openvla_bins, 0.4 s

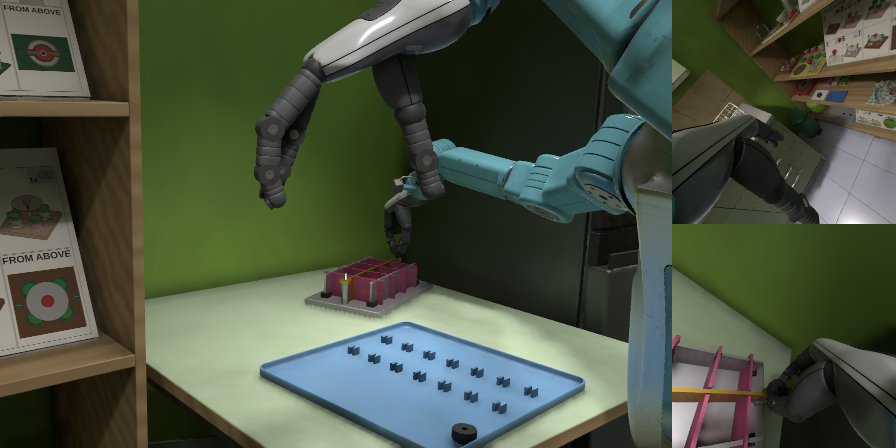R 130 47 1502, -3 98 18, -43 -18 89, 10, tips 15 30 124, 16 66 125, 6 45 63. L 13 -28 497, -2 98 18, 95 -4 31, 96, tips 15 12 123, 21 -106 124, 4 -106 125. Base. Camera 400, 3 -98 -18

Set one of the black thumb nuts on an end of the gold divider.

128 133 129 128 128 128 0 128 124 129 127 132 129 128 128 128 128 128 128 128 128 128 255 128 128 128 128 128 128 128 128 128 128 128 128
